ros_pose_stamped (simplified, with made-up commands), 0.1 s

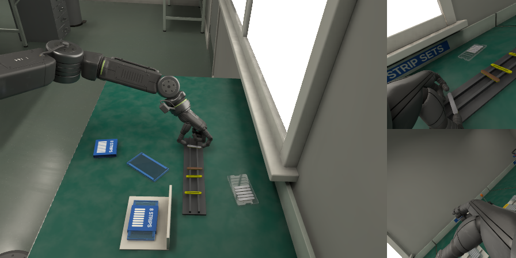R 486 -29 322, -15 98 -10, 98 16 8, 81, tips 13 -10 103, 18 89 104, 3 90 105, -11 90 102, -24 88 86. L 181 748 15, 25 -23 -94, -68 -73 0, 31, tips 12 -10 91, 13 -69 92, 5 -37 63, -9 -34 56, -18 -33 50. Base. Camera 740 303 630, -63 49 -61, 58 81 5
right_pose: {position: {x: 0.4859, y: -0.0292, z: 0.3216}, orientation: {x: -0.460, y: -0.583, z: -0.455, w: 0.492}}
right_gripper: {position: 0.0806}
right_thumb: {thumb_x: 0.0125, thumb_y: -0.0103, thumb_z: 0.1033}
right_index: {index_x: 0.0178, index_y: 0.0890, index_z: 0.1043}
right_middle: {middle_x: 0.0033, middle_y: 0.0896, middle_z: 0.1053}
right_ring: {ring_x: -0.0106, ring_y: 0.0899, ring_z: 0.1022}
right_little: {little_x: -0.0236, little_y: 0.0879, little_z: 0.0858}
left_pose: {position: {x: 0.1809, y: 0.7475, z: 0.0146}, orientation: {x: 0.916, y: -0.361, z: 0.162, w: 0.063}}
left_gripper: {position: 0.0306}
left_thumb: {thumb_x: 0.0123, thumb_y: -0.0096, thumb_z: 0.0913}
left_index: {index_x: 0.0128, index_y: -0.0692, index_z: 0.0915}
left_middle: {middle_x: 0.0052, middle_y: -0.0365, middle_z: 0.0626}
left_ring: {ring_x: -0.0086, ring_y: -0.0338, ring_z: 0.0557}
left_little: {little_x: -0.0177, little_y: -0.0327, little_z: 0.0497}
base: {forward: 0.0000, left: 0.0000, turn_left: 0.000}

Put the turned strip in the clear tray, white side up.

right_pose: {position: {x: 0.4858, y: -0.0297, z: 0.3216}, orientation: {x: -0.459, y: -0.582, z: -0.456, w: 0.492}}
left_pose: {position: {x: 0.1811, y: 0.7476, z: 0.0125}, orientation: {x: 0.912, y: -0.371, z: 0.162, w: 0.063}}
left_gripper: {position: 0.0307}
left_thumb: {thumb_x: 0.0123, thumb_y: -0.0103, thumb_z: 0.0914}
left_index: {index_x: 0.0128, index_y: -0.0693, index_z: 0.0915}
left_middle: {middle_x: 0.0052, middle_y: -0.0372, middle_z: 0.0621}
left_ring: {ring_x: -0.0086, ring_y: -0.0339, ring_z: 0.0559}
left_little: {little_x: -0.0182, little_y: -0.0327, little_z: 0.0498}
base: {forward: -0.0001, left: 0.0001, turn_left: 0.000}
